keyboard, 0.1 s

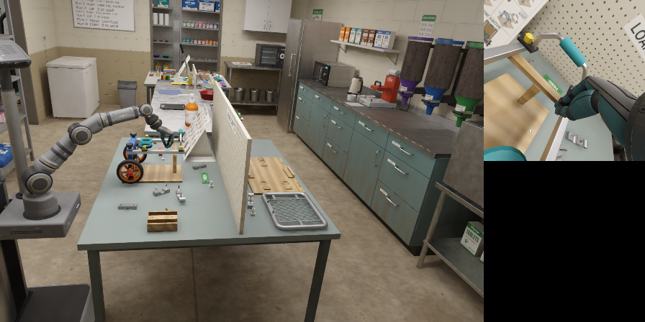R -336 642 1679, 0 100 0, 98 0 18, 0, tips 12 34 104, 18 40 105, 3 41 105. Base. Camera 831, 3 38 92, 100 -8 0

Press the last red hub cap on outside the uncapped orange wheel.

> f3 s1
